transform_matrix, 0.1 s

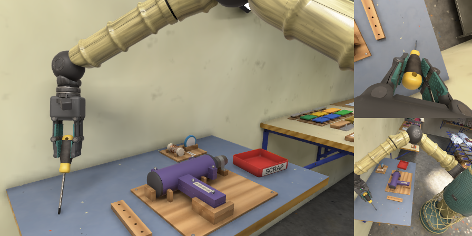R 894 -288 133, -10 23 -97, 91 40 1, 32. Base. Camera 344 240 411, 38 -89 -25, -92 -39 1
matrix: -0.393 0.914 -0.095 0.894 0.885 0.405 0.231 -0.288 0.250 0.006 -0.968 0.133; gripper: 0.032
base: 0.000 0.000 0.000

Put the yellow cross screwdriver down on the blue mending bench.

matrix: -0.398 0.915 -0.071 0.905 0.898 0.405 0.172 -0.311 0.186 0.005 -0.982 0.111; gripper: 0.027
